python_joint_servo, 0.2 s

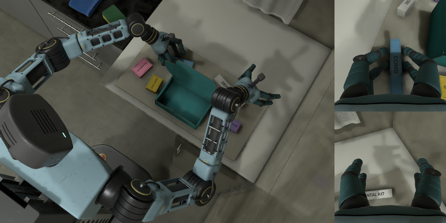R joints 31 30 -10 106 7 -84 122, 627 -363 979, 75 -30 -59, -38 -93 0, 112, tips 19 -66 131, 19 66 131, -19 66 131, -19 -66 131. L joints 59 15 -58 63 84 -56 46, 612 -43 859, 21 -71 -67, -96 -28 0, 31, tips 19 35 131, 19 -12 130, -19 -12 130, -19 39 131. Torso joints 643. Base. Camera 102 -327 2045, 24 16 -96, 56 -83 0
right.servo_j([0.533, 0.517, -0.168, 1.852, 0.114, -1.469, 2.134])
right.gripper.move(0.112)
right.move_thumb(0.019, -0.066, 0.131)
right.move_index(0.019, 0.066, 0.131)
right.move_middle(-0.019, 0.066, 0.131)
right.move_ring(-0.019, -0.066, 0.131)
left.servo_j([1.025, 0.265, -1.018, 1.103, 1.474, -0.981, 0.799])
left.gripper.move(0.031)
left.move_thumb(0.019, 0.035, 0.131)
left.move_index(0.019, -0.012, 0.130)
left.move_middle(-0.019, -0.012, 0.130)
left.move_ring(-0.019, 0.039, 0.131)
torso.move(0.643)
base.move(0.000, 0.000, 0.000)

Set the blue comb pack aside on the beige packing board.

left.gripper.move(0.022)
left.move_thumb(0.019, 0.030, 0.131)
left.move_index(0.019, -0.007, 0.129)
left.move_middle(-0.019, -0.007, 0.129)
left.move_ring(-0.019, 0.033, 0.131)
